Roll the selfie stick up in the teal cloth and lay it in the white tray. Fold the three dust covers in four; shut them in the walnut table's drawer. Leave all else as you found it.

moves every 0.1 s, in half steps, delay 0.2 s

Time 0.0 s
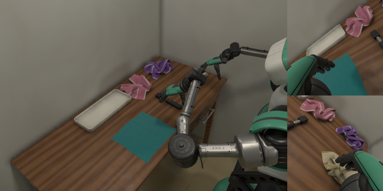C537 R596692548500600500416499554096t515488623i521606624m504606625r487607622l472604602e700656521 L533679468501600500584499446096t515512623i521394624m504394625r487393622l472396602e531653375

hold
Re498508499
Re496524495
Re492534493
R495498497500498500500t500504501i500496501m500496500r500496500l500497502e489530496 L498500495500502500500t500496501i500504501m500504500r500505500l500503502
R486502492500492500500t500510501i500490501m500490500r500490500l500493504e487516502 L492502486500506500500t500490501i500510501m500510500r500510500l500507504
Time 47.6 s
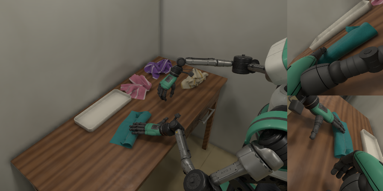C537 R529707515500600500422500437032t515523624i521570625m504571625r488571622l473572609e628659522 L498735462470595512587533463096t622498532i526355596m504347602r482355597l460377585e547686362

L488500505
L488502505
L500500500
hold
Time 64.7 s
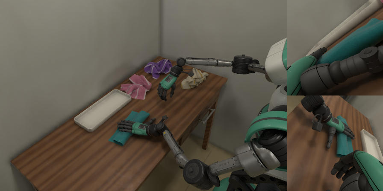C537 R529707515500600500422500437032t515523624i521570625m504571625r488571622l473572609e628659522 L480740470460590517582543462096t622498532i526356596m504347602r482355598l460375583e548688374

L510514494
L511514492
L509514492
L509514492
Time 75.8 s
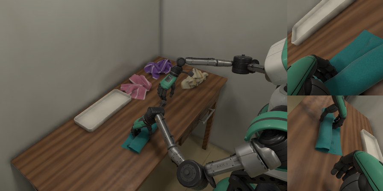C537 R529707515500600500422500437032t515523624i521570625m504571625r488571622l473572609e628659522 L494724457511599493585487449048t515487624i521426625m504423625r488422622l472420609e540679368

L498498499497500496500t500495500i500504500m500505500r500505500l500505500
L500500500497500496500t500495500i500504500m500505500r500505500l500505500
L502500501497500496500t500495500i500504500m500505500r500505500l500505500
L500500500497500496500t500495500i500504500m500505500r500505500l500505500
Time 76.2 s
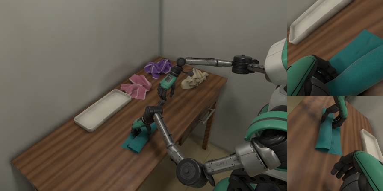C537 R529707515500600500422500437032t515523624i521570625m504571625r488571622l473572609e628659522 L494724457515599491584483449037t515481625i521431625m504429625r488428622l472426609e540678369

Lt500495500i500505500m500505500r500505500l500505500
L500500500498500499500t500494500i500505500m500505500r500505500l500505500
Lt500498500i500506500m500506500r500505500l501506500
Lt500497499i500507499m500506499r500505500l501506500
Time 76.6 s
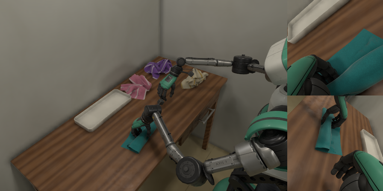C537 R529707515500600500422500437032t515523624i521570625m504571625r488571622l473572609e628659522 L494724457517598490584480449031t515479625i521433626m504434626r488435622l472432609e540678371

Li500508499m500507499r500506500l500506500
Li500508499m500507499r500506500l500505500
Lt500494499m501507499r500506500l500505500
Lt499494499i500503499m501507499r500507499l500506500
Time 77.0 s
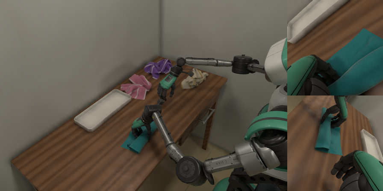C537 R529707515500600500422500437032t515523624i521570625m504571625r488571622l473572609e628659522 L494724457517598489584480449031t515483625i521437626m503438626r488440622l472440609e540678371

Lm500507499r500507499l500506500
Lt499493499m500507499r500507499l500506500
Lt499490499i500503499m500503498r500504499l500501500
Lt500479497i500508498m501505497
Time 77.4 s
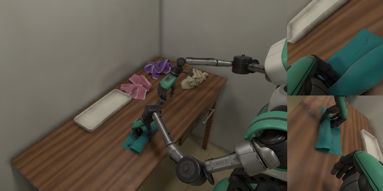C537 R529707515500600500422500437032t515523624i521570625m504571625r488571622l473572609e628659522 L494724457517598489584480449030t516486625i521440626m504442627r487445623l472447610e540678371

Lt501470494i500513496m501508496
Lt501465492i499515495m501509496r501503499
Li499516494r502506497
L500500500t501466491m500511495l501501500
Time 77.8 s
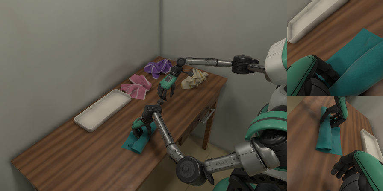C537 R529707515500600500422500437032t515523624i521570625m504571625r488571622l473572609e628659522 L494724457517598489584480449029t517485625i522440626m504442626r486445623l472447610e540678371

Lt500469493i499516495m500510496
Lm500511496r500505498
Lt500468492i499517494l500501500
Lt501464491i499519493m501512495l500502500
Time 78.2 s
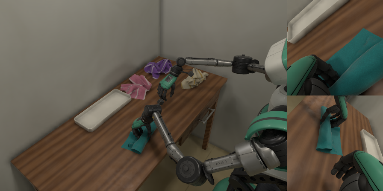C537 R529707515500600500422500437032t515523624i521570625m504571625r488571622l473572609e628659522 L494724457517598489584480449029t517485625i521440626m504442627r488445623l473448610e540678371

Lr501506498
hold
Lm501513494
Lt501463490i499520493l500501500
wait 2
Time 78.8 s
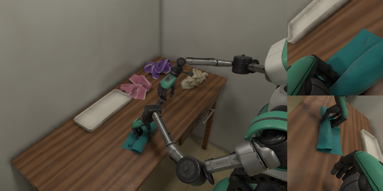C537 R529707515500600500422500437032t515523624i521570625m504571625r488571622l473572609e628659522 L494724457517598489584480449028t517485625i521440627m504443627r487446623l473450610e540677371

Lt500462490m501513495
hold
hold
Li497520492m500514494
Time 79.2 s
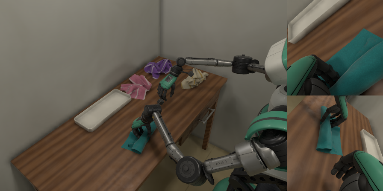C537 R529707515500600500422500437032t515523624i521570625m504571625r488571622l473572609e628659522 L494724457517598490584480449028t518485625i523441627m504444627r487446623l472451610e540677371

Lt500461490
hold
Li499521492
Lt500460489
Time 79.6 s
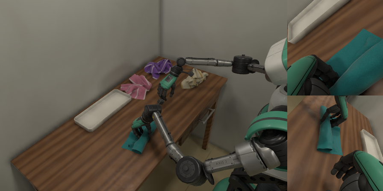C537 R529707515500600500422500437032t515523624i521570625m504571625r488571622l473572609e628659522 L494724457517598490584480449027t518485625i521441627m502445627r487447623l472451610e540677371

L501502498r501505498
L503498499501500503500m503513494r501505498
L503492499503500506500
L503484499506500510500
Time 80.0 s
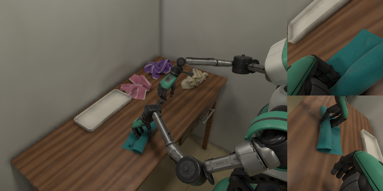C537 R529707515500600500422500437032t515523624i521570625m504571625r488571622l473572609e628659522 L494723457516598490584481449027t519486625i525442627m502445627r487447622l472451610e540677371

L503478499508500514500
L505478498509500517500
L506482497507500520500
L509486496510500524500
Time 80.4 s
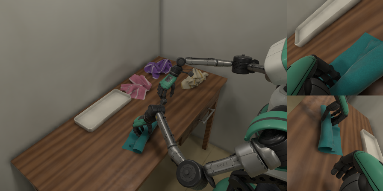C537 R529707515500600500422500437032t515523624i521570625m504571625r488571622l473572609e628659522 L494720457508600494585490449027t519486626i525442627m503445628r487447623l472451610e540678368

L510490494511500525500
L513492493512500527500
L512492495512500527500e510506466
L512494495512500527500
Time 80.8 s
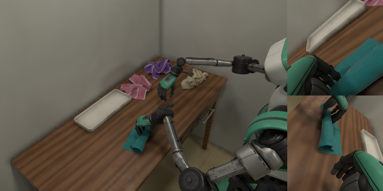C537 R529707515500600500422500437032t515523624i521570625m504571625r488571622l473572609e628659522 L495718456490599502585510449027t519486626i525442627m503445628r487447623l472451610e542680361

L512494495512500527500
L513496493512500527500
L513498493512500527500
L512500495512500527500
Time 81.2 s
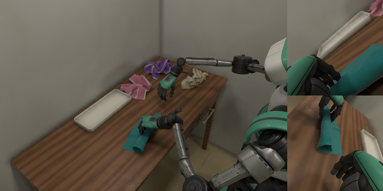C537 R529707515500600500422500437032t515523624i521570625m504571625r488571622l473572609e628659522 L497716456469594511581532451027t519486626i525443627m503445628r487447623l472451610e544682354

L512502495512498527500
L512504495514498528500
L512504495514500528500
L510504494511500529500e516512488
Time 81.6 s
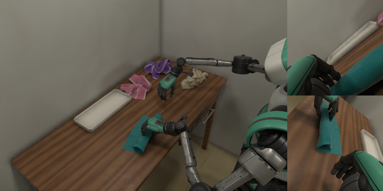C537 R529707515500600500422500437032t515523624i521570625m504571625r488571622l473572609e628659522 L499716455450585519572553455027t518486626i525443627m503445628r487447623l472451610e549686349

L510504494510500526500
L509504496510500524500
L508502498508500518500
L504502497504500509500
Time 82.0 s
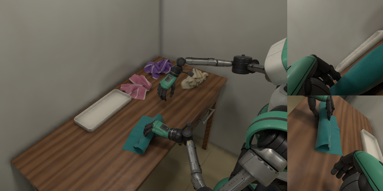C537 R529707515500600500422500437032t515523624i521570625m504571625r488571622l473572609e628659522 L501716454435571527560570461027t518486626i525442627m503445628r487447623l472451610e553689346

L501500498503500504500
L500498500
hold
hold
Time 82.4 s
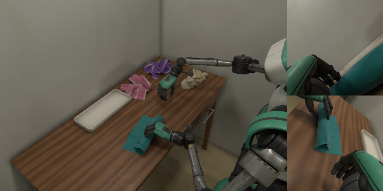C537 R529707515500600500422500437032t515523624i521570625m504571625r488571622l473572609e628659522 L502717454430565529555575463027t518486626i525442627m503445628r487447623l472451610e554690346

hold
L500500500
L500504500
L500506500
L501506498
L501506498
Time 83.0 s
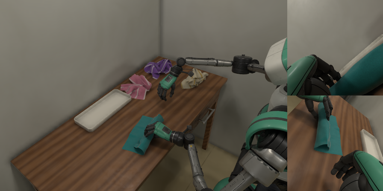C537 R529707515500600500422500437032t515523624i521570625m504571625r488571622l473572609e628659522 L501718454430565529555575463027t518486626i525442627m503445628r487447623l472451610e555691346

L500508500
L502506501
L503504499
hold
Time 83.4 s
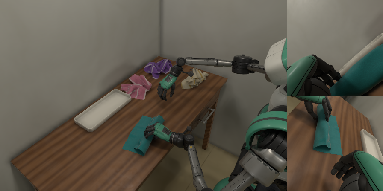C537 R529707515500600500422500437032t515523624i521570625m504571625r488571622l473572609e628659522 L501719454430565529555575463027t518486626i525442627m503445628r487447623l472451610e555691346

hold
L500502500t500459489
Lt499467492i495513495m501506496r500499499l498494501
Lt498484498i497497499m500487501r500489500l497482502
Lt497498499i498482499m501482498r500476500l499475501
Lt498503499i500483499m500482498r501481499l502476499
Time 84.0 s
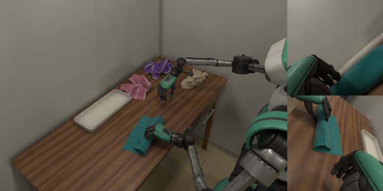C537 R529707515500600500422500437032t515523624i521570625m504571625r488571622l473572609e628659522 L502719454430565529555575463028t518486625i525442627m503445628r487447623l472450610e555691346

Li498483497m501485497r501488499
Li498492499m501492499r500493499l502492498
Li498498499
hold
